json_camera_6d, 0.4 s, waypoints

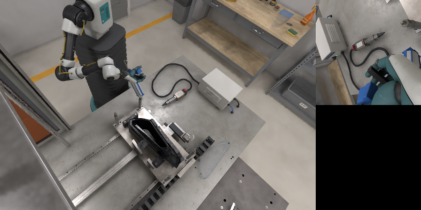R -106 -216 1105, 63 -60 49, 33 78 54, 46, tips 16 16 126, 21 83 126, 3 70 126, -16 73 125, -29 82 109. Base. Camera 1182, 11 -50 -86
{"arm": {"position": [-0.106, -0.216, 1.105], "rotation": [0.706, 0.180, -0.685, 0.326, 0.776, 0.540], "gripper": 0.046, "thumb": [0.016, 0.016, 0.126], "index": [0.021, 0.083, 0.126], "middle": [0.003, 0.070, 0.126], "ring": [-0.016, 0.073, 0.125], "little": [-0.029, 0.082, 0.109]}, "base": [0.000, 0.000, 0.000]}

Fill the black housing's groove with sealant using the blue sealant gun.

{"arm": {"position": [-0.106, -0.156, 1.014], "rotation": [0.723, 0.416, -0.552, 0.109, 0.720, 0.685], "gripper": 0.031, "thumb": [0.016, 0.030, 0.124], "index": [0.021, 0.081, 0.126], "middle": [0.004, 0.062, 0.124], "ring": [-0.016, 0.067, 0.124], "little": [-0.025, 0.078, 0.109]}, "base": [0.000, 0.000, -0.001]}
